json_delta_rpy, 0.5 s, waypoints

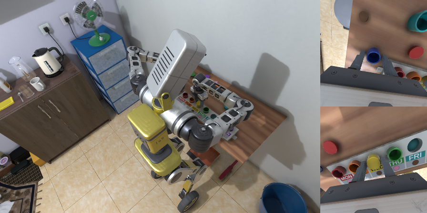R 338 69 47, 0 0 -100, -11 -99 0, 43. L 364 287 29, 0 0 -100, 12 -99 0, 50. Base. Camera -236 -494 1047, 29 56 -78, 78 -61 -15

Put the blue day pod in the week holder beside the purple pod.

{"right": {"position": {"x": 0.0, "y": 0.0, "z": 10.0}, "rotation": {"roll": 0.2, "pitch": 0.1, "yaw": 0.0}, "grip": 0.47}, "left": {"position": {"x": 0.0, "y": 0.0, "z": 12.0}, "grip": 0.31}}
